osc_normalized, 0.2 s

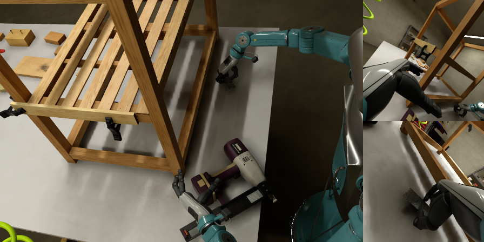R 590 -472 21, 0 0 -100, 83 56 0, 16, tips 17 25 107, 17 67 108, 6 44 63. L 565 172 289, 0 -98 -20, -99 2 -10, 96, tips 15 12 123, 21 -106 124, 4 -106 125. Camera 357 616 1210, 27 -55 -79, -96 -23 -16

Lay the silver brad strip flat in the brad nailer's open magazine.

[-0.020, 0.067, 0.101, -0.012, -0.008, 0.111, 0.98, 0.000, 0.000, 0.000, 0.000, 0.000, 0.000, 0.000, 0.006, -0.003, 0.000, 0.000, 0.000, 0.000, 0.000, 0.000, -1.00, 0.000, 0.000, 0.000, 0.000, 0.000, 0.000, 0.000, 0.000, 0.000]
